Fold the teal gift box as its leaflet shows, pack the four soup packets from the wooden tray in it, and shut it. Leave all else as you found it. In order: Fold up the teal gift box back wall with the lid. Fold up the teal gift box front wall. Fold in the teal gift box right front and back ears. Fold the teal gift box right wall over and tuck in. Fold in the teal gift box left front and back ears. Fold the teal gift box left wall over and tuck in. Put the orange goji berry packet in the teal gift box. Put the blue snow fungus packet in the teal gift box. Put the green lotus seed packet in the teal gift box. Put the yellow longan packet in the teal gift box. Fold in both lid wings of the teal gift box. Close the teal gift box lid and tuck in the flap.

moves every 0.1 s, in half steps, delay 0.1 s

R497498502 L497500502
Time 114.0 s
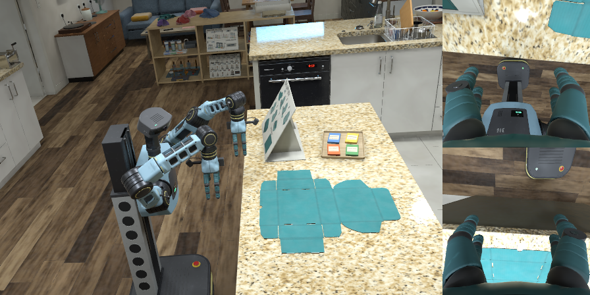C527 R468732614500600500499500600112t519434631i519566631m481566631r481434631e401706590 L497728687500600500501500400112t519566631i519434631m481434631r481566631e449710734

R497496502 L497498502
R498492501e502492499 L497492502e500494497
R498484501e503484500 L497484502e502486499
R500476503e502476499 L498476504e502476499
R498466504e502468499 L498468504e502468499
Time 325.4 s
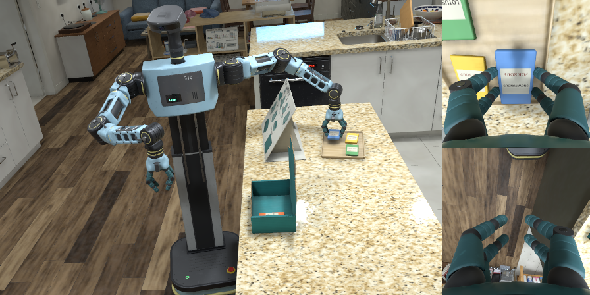C527 R420721607500600500599500511026t519479631i519521631m481521631r481479631e360678653 L614751746500600500405500531051t519533631i519465631m481466631r481533631e552657768

L446454391500506500500
L435464369498506501500e506476491
L429468360498508501500e512484482
L426470356498508501500e518492473
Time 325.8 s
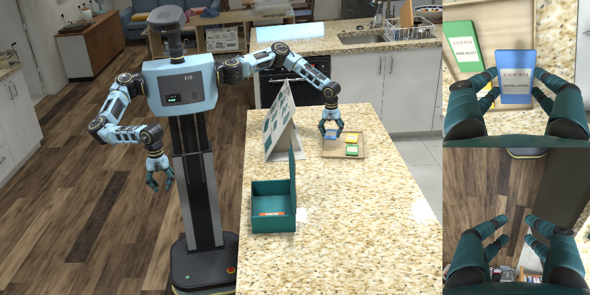C527 R420721606500600500599500511026t519479631i519521631m481521631r481479631e360678653 L605744727500600501406500535051t519533631i519465631m481466631r481533631e552651767

L426470356498508501500e522494465
L426470356498508501500e526502457
L426470356498508501500
L425470357498510501500
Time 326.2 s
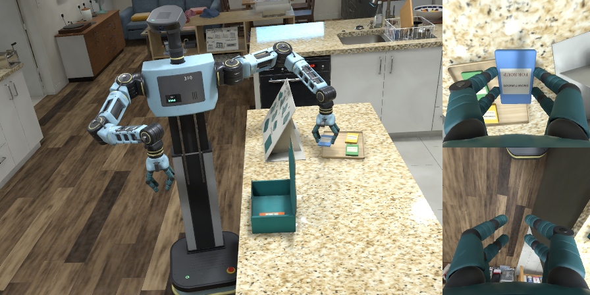C527 R420721606500600500599500511026t519479631i519521631m481521631r481479631e360678653 L594740704500600500408500539051t519533631i519465631m481466631r481533631e555651761

L422472364498510501500
L409474383498516501500
L391478408500522500500
L370482440500532500500
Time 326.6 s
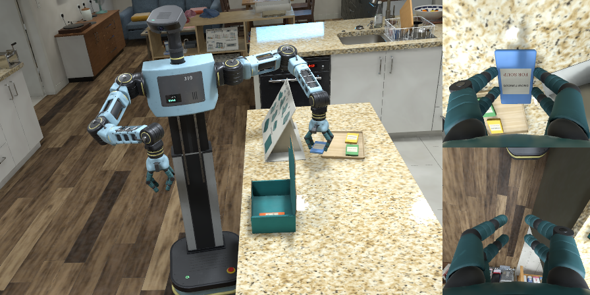C527 R420721606500600500599500511026t519479631i519521631m481521631r481479631e360678653 L580736683500600501411500546051t519533631i519465631m481466631r481533631e560652752

L354486463498540501500e505506487
L347488473498548501500e505508487
L346492469498554501500
L351494451498560501500
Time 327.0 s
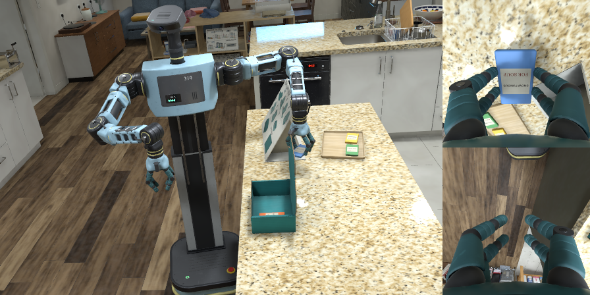C527 R420721607500600500599500511026t519479631i519521631m481521631r481479631e360678653 L557734677501600500425501566051t519533631i519465631m481466631r481533631e561653749

L358496433501566502500
L370498413501568502500
L386500397501566502500
L408500379498558501500
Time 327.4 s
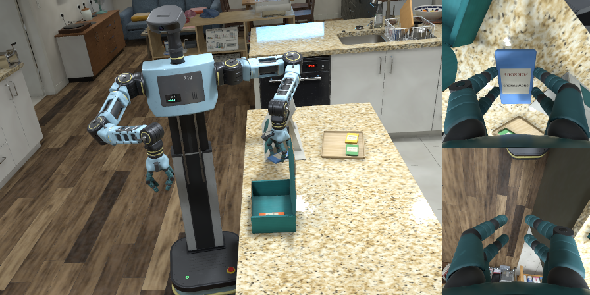C527 R420721606500600500599500511026t519479631i519521631m481521631r481479631e360678653 L535734664501600501454500589051t519533631i519465631m481466631r481533631e564657731

L430500366498550501500
L452500355498542501500
L465500346498536501500e458524356
L475502342498534501500e445514358
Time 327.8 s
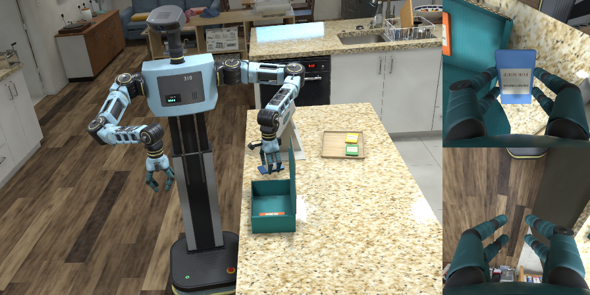C527 R420721606500600500599500511026t519479631i519521631m481521631r481479631e360678653 L526734641500600501479499598051t519533631i519465631m481466631r481533631e560662707

L478502340497532500500
L481502340497530500500
L483506346494528499500
L486520361494524499500
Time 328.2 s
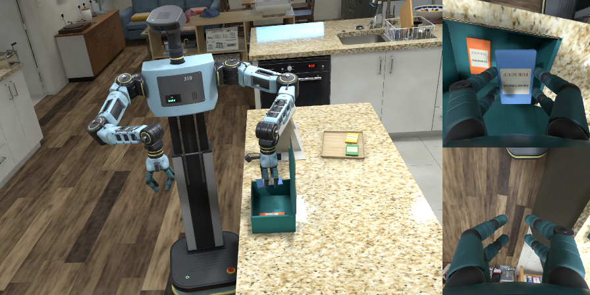C527 R420721606500600500599500511026t519479631i519521631m481521631r481479631e360678653 L523735615499600502496498600051t519533631i519465631m481466631r481533631e548665685

L493538383494520499500
L500562417496514498500
L505582448
L507588475496502498500
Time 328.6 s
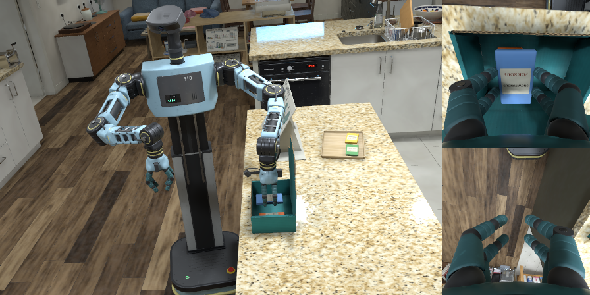C527 R419721606500600500599500511026t519479631i519521631m481521631r481479631e359678653 L521744598499600502506498600051t519533631i519465631m481466631r481533631e532670672

L509578491
L507562500
L506546505
L503528505
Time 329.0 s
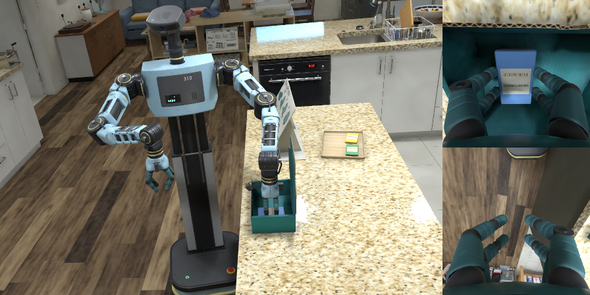C527 R419721606500600500599500511026t519479631i519521631m481521631r481479631e359678653 L522755597500600501506499600051t519533631i519465631m481466631r481533631e525676670

hold
hold
hold
hold
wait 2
